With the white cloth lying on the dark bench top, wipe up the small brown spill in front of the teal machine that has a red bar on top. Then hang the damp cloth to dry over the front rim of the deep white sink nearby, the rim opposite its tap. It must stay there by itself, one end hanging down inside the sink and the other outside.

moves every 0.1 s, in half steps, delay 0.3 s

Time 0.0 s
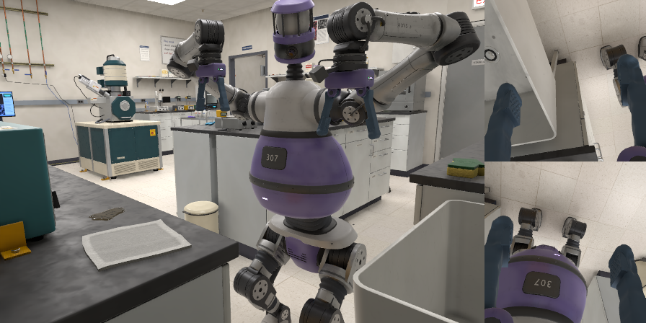C511 R477511499500600500429500570100e445468571 L554523422500600500429500570100e625470459

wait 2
L505500496498498501500
L514500490496496501500
L523498485495494504500
L529498479493492504500e528508511
L537502475489492505500e533508516
L541504474488490508500e542516515
L544506471488488508500e546526514
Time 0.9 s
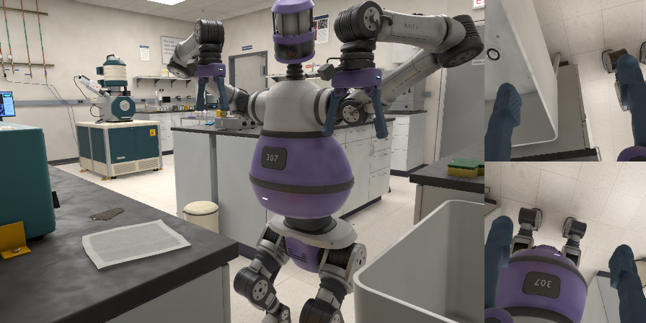C511 R477511499500600500429500570100e444468571 L557523420498600497426501568100e628472460

L546510471488488508500e546532514
L544516471488490510500e546538514
L538520473487490512500e543544513
L528524475487492512500e540554510
L516526477487494512500e533558505
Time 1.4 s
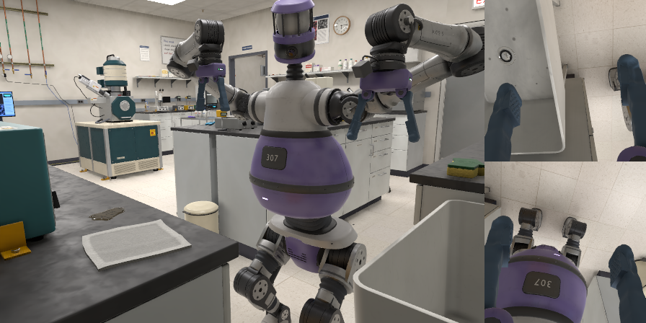C511 R477511499500600500429500570100e444468571 L569525412491599485420502560100e639477463

L505530480487496512500e525560501
L489530484485500514500
L473526487485502514500e511562495
L460522490485506514500e498564486
L446518494485508514500e491560484
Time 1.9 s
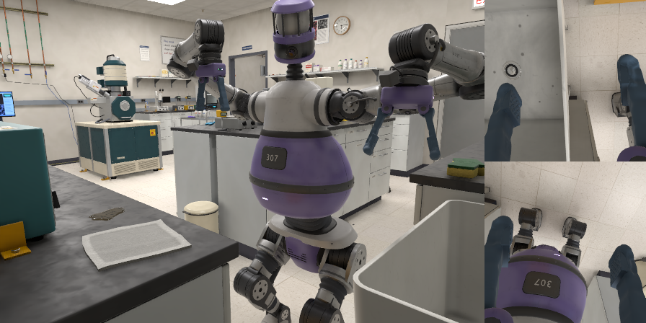C511 R477511499500600500429500570100e444468571 L573532406480594472417499555100e649493466

L435510497484510517500e483552478
Re500500500 L428502503483512515500e478548479
L423492507483514513500e474540474
L422486510483514513500e468532476
L425484513485514513500e466524476
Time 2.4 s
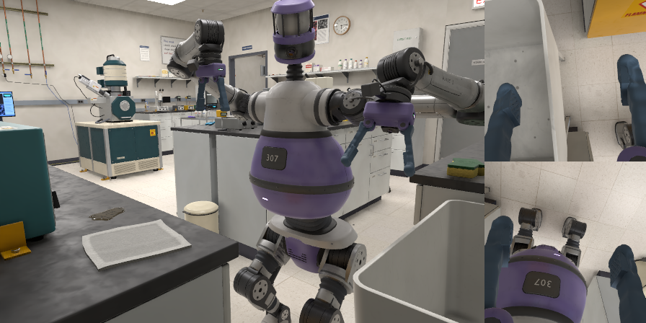C511 R477511499500600500429500570100e445469571 L560537404465585461421495561100e648509462

L430480516484514511500e467518478
L438476515484512511500e470514481
L447478517488510508500e475510484
L458482514490510507500e478502488
L468486511493508504500e487500491
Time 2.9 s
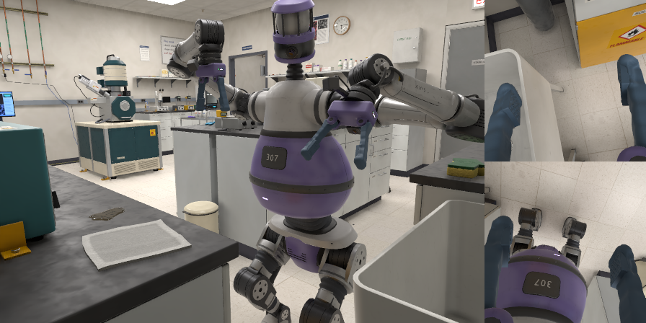C511 R477511499500600500429500570100e444468571 L539532407451574455430497572100e639518455

L479490508495504504500
L491494505
hold
hold
R494500510 L478502494500500500497
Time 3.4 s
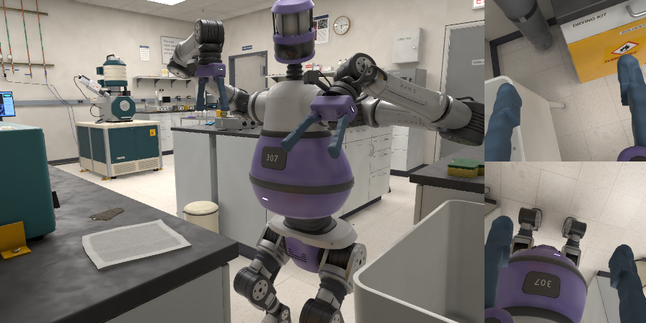C511 R477511499500600500429500570100e445469571 L530528411444568453435500576100e634520452

R489500520 L452504491500500500491
R484500525 L430506487
R483500530 L418506483500500500494
R480500539 L410508484
R475500544 L408508482500500500493
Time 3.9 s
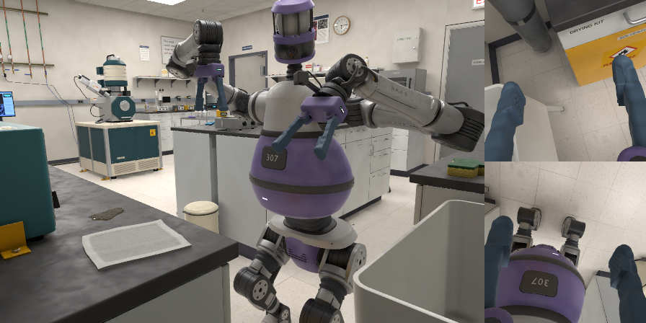C511 R475511502500600500429500570100e443469573 L523529409444568453435500576091e628522449

R474500547 L408506482
R474500549 L408506482498500501494
R474500549e479500550 L410508482
R476500546e482500547 L410506482498500501495
R478500539e484504540 L410506484
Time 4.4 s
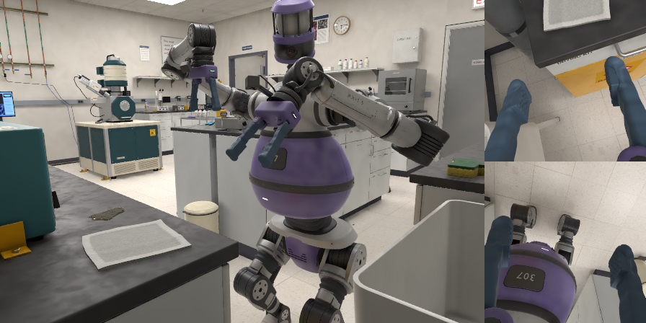C511 R469511513500600500429500570100e436469583 L498530404444569453436500576075e602528443

R480500533e486504533 L414506483499500502496
R485500527 L427506485
R489500522 L445504488
R494500514 L469502494500500500500
hold
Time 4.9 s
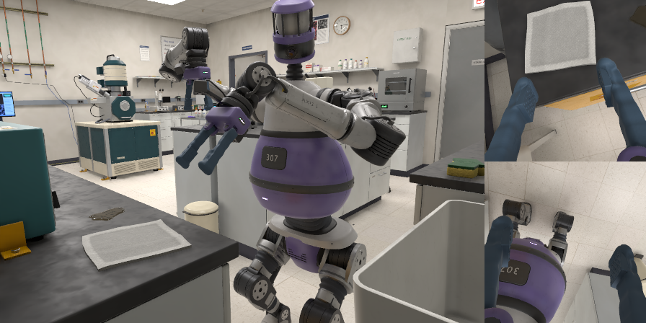C511 R463511524500600500429500570100e431470595 L474532400444568453436500577064e578528444

L501500498
hold
hold
hold
L481516485500500500495
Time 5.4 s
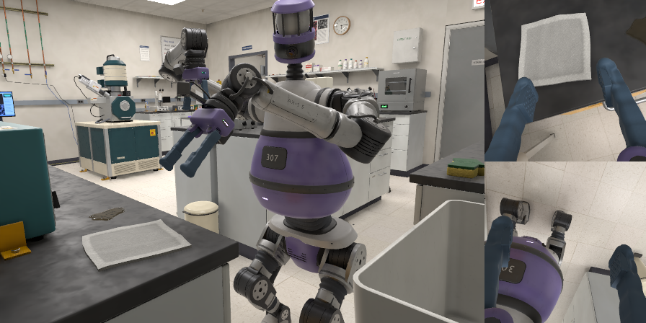C511 R462511527500600500429500570100e430471599 L468533399444568453436500577064e570526445

L462534469500502500486
L444550457
L436556449502502499494
L441558452
L452556462
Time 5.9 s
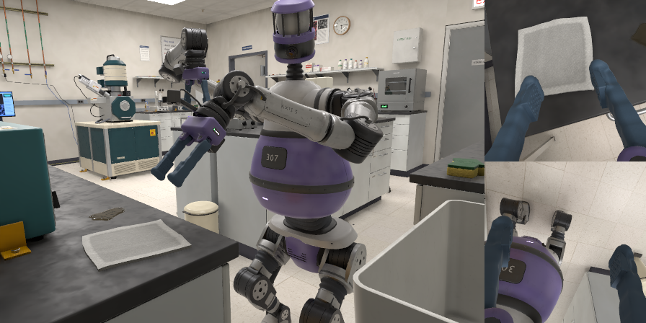C511 R462511527500600500429500570100e430471598 L463538394444569454436500577050e566527447

L468554474
L481546485498500501500
L492528492
hold
hold
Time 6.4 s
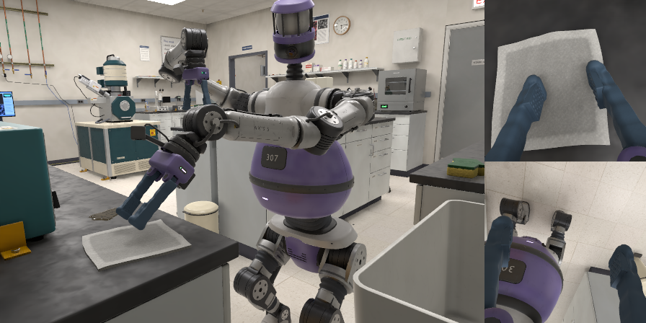C511 R462511527500600500429500570100e430471598 L450553384444569455437499578044e546523456

hold
L500502500
L500506500499500498500
L500510500
L500510500
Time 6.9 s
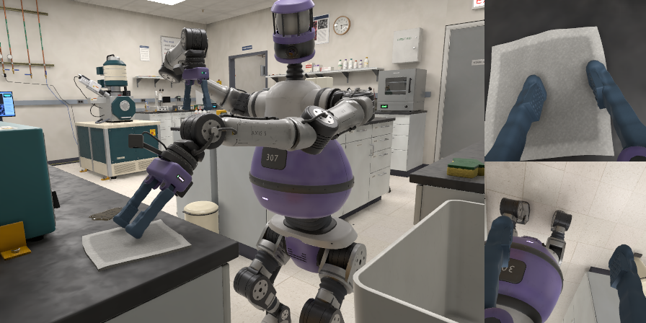C511 R462511527500600500429500570100e430471598 L449555384443569455437500578044e544522458

L502514499
L500500500
hold
L499502498
hold
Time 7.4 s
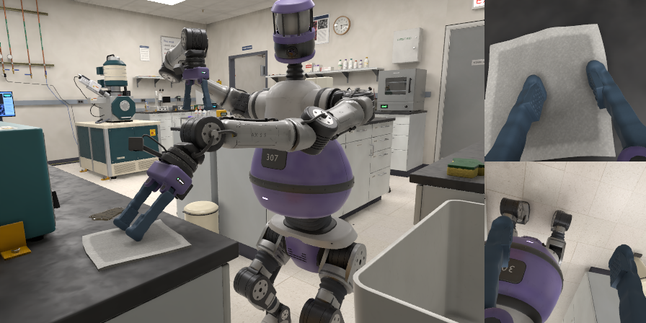C511 R462511527500600500429500570100e430471598 L449556384444569454437500578044e543523458

hold
hold
L502502499502500499490
L505504496
L506506492500500500490
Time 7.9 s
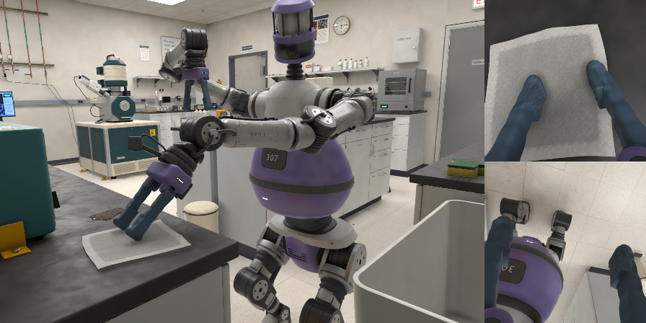C511 R462511527500600500429500570100e430471598 L449556384444569455437500578044e543522458

L507506490500500500490
L507506490499500498490
L507506490499500498490
L507508490500498500490
L507506490500498500492
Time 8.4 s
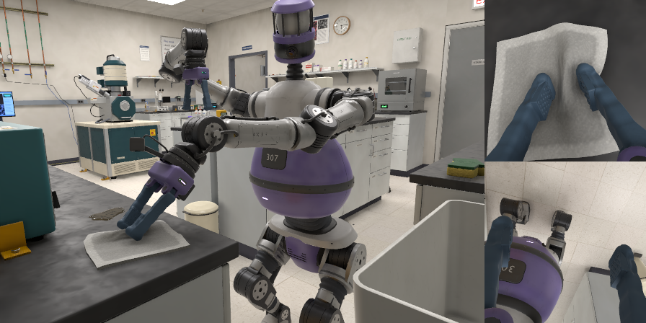C511 R462511527500600500429500570100e430471598 L451556382444570455437500578024e543522458

L509506489500500500493
hold
hold
hold
hold
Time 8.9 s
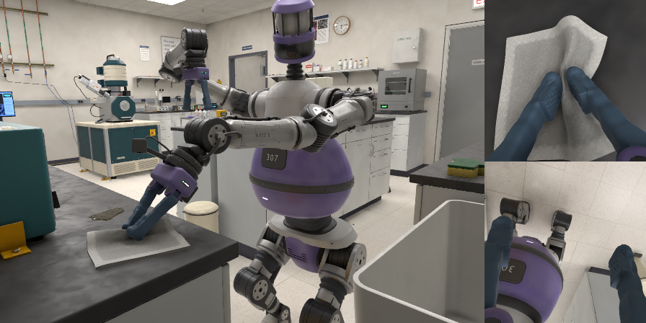C511 R462511527500600500429500570100e430471598 L452557380444569455437500578005e543521458

L494506510
L485506529
L473506551
L463506567
L459506576
